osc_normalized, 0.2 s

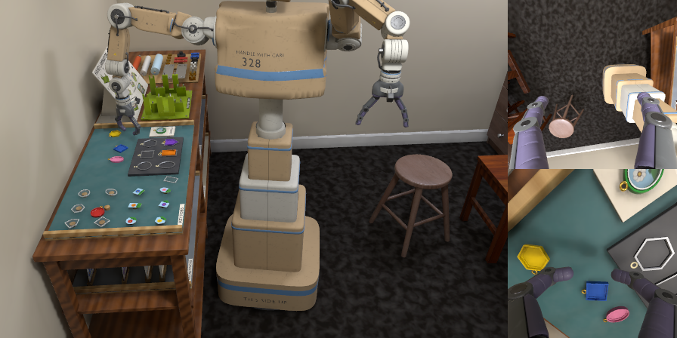R 34 -617 53, 0 0 -100, 47 88 0, 49, tips 0 -33 131, 0 33 132. L 358 387 345, 0 0 -100, 0 -100 0, 126, tips 0 75 146, 0 -74 147. Base. Camera 1671 144 1070, -81 -11 -58, -12 99 -1

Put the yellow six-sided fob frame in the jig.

[-0.132, -0.260, -0.034, 0.008, -0.013, 0.305, 0.22, 0.000, 0.000, 0.000, 0.000, 0.000, 0.000, 0.000, 0.000, 0.000, 0.000, 0.000, 0.000, -1.00, 0.000, 0.000, 0.000, 0.000, 0.000, 0.000, 0.000, 0.000, 0.000]
